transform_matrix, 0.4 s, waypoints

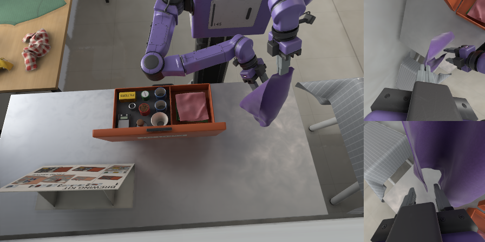R 413 103 235, 50 51 -70, 71 -70 0, 48. L 475 87 460, 29 23 -93, -91 -23 -35, 2. Base. Camera 916 -259 1111, -40 2 -92, 7 100 -1
right matrix: 0.490 0.714 0.501 0.413 0.497 -0.701 0.512 0.103 0.716 -0.002 -0.698 0.235; gripper: 0.048
left matrix: 0.294 -0.909 0.294 0.475 -0.945 -0.232 0.230 0.087 -0.141 -0.346 -0.928 0.460; gripper: 0.002
base: 0.000 0.000 0.000

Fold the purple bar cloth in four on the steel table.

right matrix: 0.489 0.715 0.500 0.421 0.497 -0.699 0.514 0.111 0.717 -0.002 -0.697 0.225
left matrix: 0.295 -0.909 0.294 0.475 -0.945 -0.232 0.230 0.087 -0.141 -0.346 -0.928 0.460; gripper: 0.000
